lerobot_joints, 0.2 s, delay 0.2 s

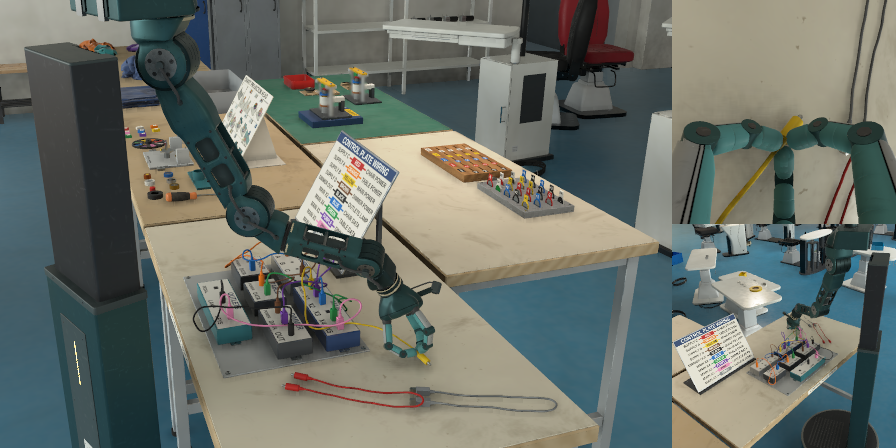R joints 45 20 56 23 -46 81, 423 -379 842, 1 -57 -82, -86 -43 29, 7, tips 0 -11 135, 10 6 135, -11 6 135. Torso joints 827. Base. Camera -682 -1389 1744, 60 70 -37, 76 -65 0
{"j1.pos": 44.8, "j2.pos": 19.8, "j3.pos": 55.6, "j4.pos": 23.0, "j5.pos": -45.7, "j6.pos": 81.3, "grip.pos": 5, "thumb_x.pos": 0.0, "thumb_y.pos": -10.6, "thumb_z.pos": 134.5, "index_x.pos": 10.4, "index_y.pos": 6.0, "index_z.pos": 135.4, "middle_x.pos": -10.7, "middle_y.pos": 6.2, "middle_z.pos": 134.8, "t1.pos": 826.6, "forward.pos": 0.0, "left.pos": 0.0, "turn_left.pos": 0.0}

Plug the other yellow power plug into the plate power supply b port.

{"j1.pos": 44.8, "j2.pos": 18.5, "j3.pos": 61.4, "j4.pos": 21.4, "j5.pos": -49.8, "j6.pos": 83.6, "grip.pos": 0, "thumb_x.pos": 0.0, "thumb_y.pos": -8.5, "thumb_z.pos": 134.7, "index_x.pos": 6.6, "index_y.pos": 4.1, "index_z.pos": 133.2, "middle_x.pos": -6.6, "middle_y.pos": 4.1, "middle_z.pos": 133.1, "t1.pos": 826.8, "forward.pos": -0.1, "left.pos": 0.0, "turn_left.pos": 0.0}
